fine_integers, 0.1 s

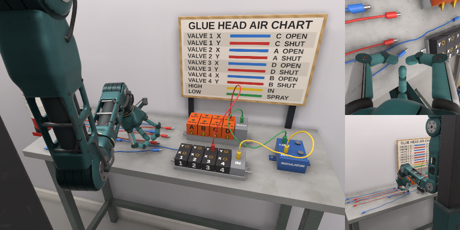R 418 27 41, 17 -44 -88, -64 -73 24, 18, tips 0 -19 135, 14 8 134, -14 8 134. Base. Camera -189 -326 534, 80 35 -48, 37 -93 -5
41824,2689,4095,25797,-8973,4393,1813,0,-1924,13492,1432,827,13421,-1413,816,13412,0,0,0

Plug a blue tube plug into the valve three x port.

41871,2542,3130,25867,-8961,4427,2241,0,-2024,13626,1780,997,13649,-1760,985,13641,-8,0,4
